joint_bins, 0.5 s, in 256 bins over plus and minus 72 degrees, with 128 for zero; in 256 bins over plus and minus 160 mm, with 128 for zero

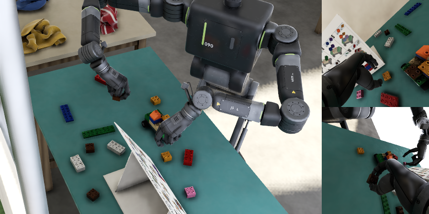R joints 87 81 -99 111 121 -67 -84, 327 -314 91, 0 0 -100, -21 98 0, 26, tips 16 26 124, 24 67 125, 6 67 125, -10 43 56, -22 41 51. L joints 79 26 -87 108 51 -63 46, 459 -27 103, 0 0 -100, -75 66 0, 45, tips 15 -17 124, 24 -76 125, 6 -77 125, -10 -40 66, -22 -39 60. Torso joints 259. Base. Camera 1529 339 1341, -68 -26 -69, -43 90 8

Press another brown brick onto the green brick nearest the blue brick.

133 90 128 130 128 114 118 31 128 128 128 128 128 128 128 128 128 128 128 128 128 128 128 128 128 128 128 128 127 128 118 128 128 128 128 128 128 128 128 128 128 128 128 128 128 128 127 128 128 128
